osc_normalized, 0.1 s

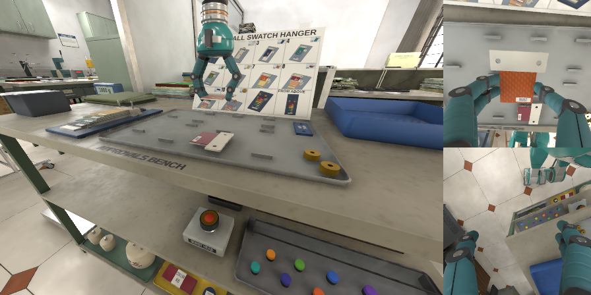R 286 -240 256, 0 -1 -100, 0 100 -1, 126, tips 0 -75 146, 12 74 147, -12 74 147. L 461 352 84, 0 0 -100, 37 -93 0, 53, tips 0 35 145, 12 -34 146, -12 -34 147. Base. Camera 161 61 137, 66 60 -45, 67 -74 0

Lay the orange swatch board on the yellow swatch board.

[0.000, 0.000, 0.000, 0.000, 0.000, 0.000, -1.00, 0.000, 0.000, 0.000, 0.000, 0.000, 0.000, 0.000, 0.000, 0.000, -0.087, 0.125, 0.001, 0.000, 0.000, 0.000, 0.40, 0.000, 0.000, 0.000, 0.000, 0.000, 0.000, 0.000, 0.000, 0.000, 0.000, 0.000, 0.000]
